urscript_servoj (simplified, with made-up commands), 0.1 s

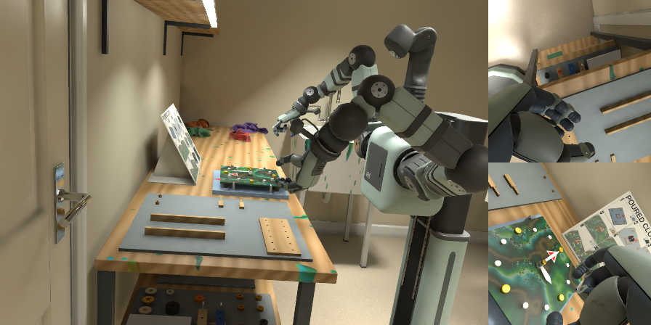R joints 170 6 -69 121 -51 -28 -45, 342 -434 209, 1 -1 -100, 98 18 1, 30, tips 13 10 91, 13 69 91, 6 37 62, -9 34 55. L joints 145 72 68 92 84 -38 66, 472 335 268, 56 -79 -24, 14 -19 97, 25, tips 12 -21 105, 18 -58 106, 4 -58 106, -10 -58 102. Torso joints 622. Base. Camera 622 1201 500, -8 -97 -24, -99 5 9
right: servoj([2.9708, 0.0998, -1.2013, 2.1151, -0.8975, -0.4851, -0.7799])
right: rq_move(160)
right: set_thumb([0.013, 0.010, 0.091])
right: set_index([0.013, 0.069, 0.091])
right: set_middle([0.006, 0.037, 0.062])
right: set_ring([-0.009, 0.034, 0.055])
left: servoj([2.5354, 1.2585, 1.1810, 1.6131, 1.4736, -0.6675, 1.1436])
left: rq_move(176)
left: set_thumb([0.012, -0.021, 0.105])
left: set_index([0.018, -0.058, 0.106])
left: set_middle([0.004, -0.058, 0.106])
left: set_ring([-0.010, -0.058, 0.102])
set_torso([0.622])
set_base([0.000, 0.000, 0.0000])

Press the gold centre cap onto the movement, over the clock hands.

right: servoj([2.9643, 0.0977, -1.2108, 2.1133, -0.9069, -0.4913, -0.7692])
right: rq_move(159)
right: set_thumb([0.013, 0.010, 0.090])
right: set_index([0.013, 0.069, 0.092])
left: servoj([2.5341, 1.2584, 1.1806, 1.6131, 1.4722, -0.6672, 1.1438])
left: set_thumb([0.012, -0.020, 0.105])
set_base([0.000, 0.000, -0.0001])
